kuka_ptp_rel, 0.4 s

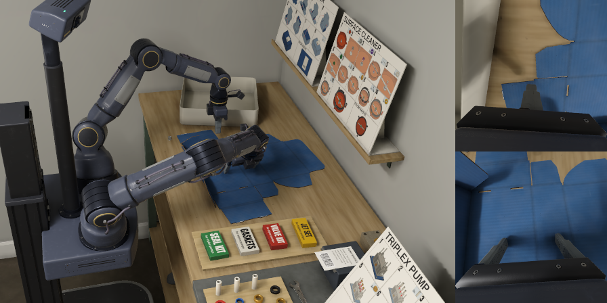R joints -1 63 33 65 -22 58 -66, 571 69 878, -5 51 -86, 99 10 0, 100. L joints -10 40 -27 76 -3 64 -13, 551 300 904, 0 0 -100, -6 -100 0, 0. Torso joints 459. Base. Camera -1 -1622 2102, 25 80 -54, 96 -27 4

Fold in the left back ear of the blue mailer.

R: PTP_REL {A1 0.01, A2 -0.05, A3 0.00, A4 0.09, A5 0.00, A6 -0.05, A7 0.02}
R: GRIP(100.0)
L: PTP_REL {A1 2.54, A2 6.17, A3 -0.34, A4 -5.32, A5 2.98, A6 -1.40, A7 6.04}
L: GRIP(0.2)
